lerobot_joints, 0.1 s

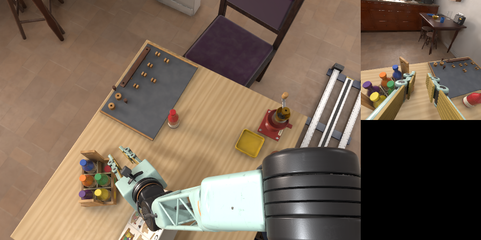R joints -30 45 113 -112 37 -27, 892 270 235, 72 -24 -65, -32 -95 -1, 34. Torso joints 176. Base. Camera 585 357 1276, 17 -28 -94, -86 -51 0
{"j1.pos": -29.6, "j2.pos": 44.9, "j3.pos": 112.7, "j4.pos": -111.6, "j5.pos": 37.2, "j6.pos": -27.2, "grip.pos": 19, "t1.pos": 175.7, "forward.pos": 0.0, "left.pos": 0.0, "turn_left.pos": 0.0}

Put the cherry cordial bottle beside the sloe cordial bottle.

{"j1.pos": -27.9, "j2.pos": 44.1, "j3.pos": 117.2, "j4.pos": -114.7, "j5.pos": 40.6, "j6.pos": -22.5, "grip.pos": 19, "t1.pos": 175.6, "forward.pos": 0.0, "left.pos": -0.1, "turn_left.pos": 0.0}
